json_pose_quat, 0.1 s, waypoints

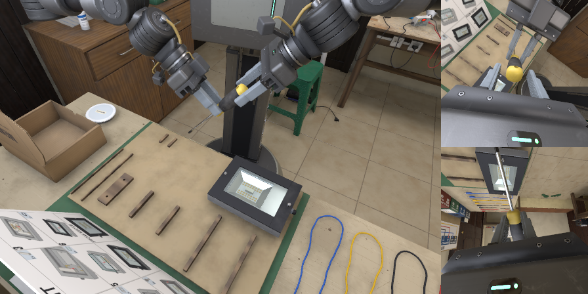R 468 17 259, 7 72 -70, -99 -5 -14, 27. L 459 71 307, 13 -66 -74, -98 -20 0, 56. Base. Camera 938 155 651, -65 -18 -74, -29 96 3
{"right": {"position": [0.468, 0.017, 0.259], "rotation": [0.313, -0.684, 0.616, 0.233], "gripper": 0.027}, "left": {"position": [0.459, 0.071, 0.307], "rotation": [0.226, 0.722, -0.593, 0.278], "gripper": 0.056}, "base": [0.000, 0.000, 0.000]}

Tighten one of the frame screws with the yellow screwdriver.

{"right": {"rotation": [0.314, -0.684, 0.616, 0.233], "gripper": 0.000}, "left": {"position": [0.462, 0.047, 0.280], "rotation": [0.227, 0.718, -0.596, 0.278]}}
